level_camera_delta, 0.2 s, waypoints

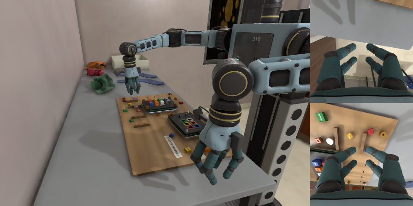R -119 327 936, 6 100 2, -44 1 90, 22, tips 18 -19 131, 19 19 131, -19 19 131, -19 -19 131. L 139 311 324, 0 100 0, 91 0 42, 22, tips 19 19 131, 19 -19 131, -19 -19 131, -19 19 131. Base. Camera 403, 0 39 92, 100 0 0

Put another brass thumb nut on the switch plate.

R462514540500459501499t500500500i500501500m500500500r500500500 L500500500500500500499t500501500i500500500m500500500r500500500 B500500500
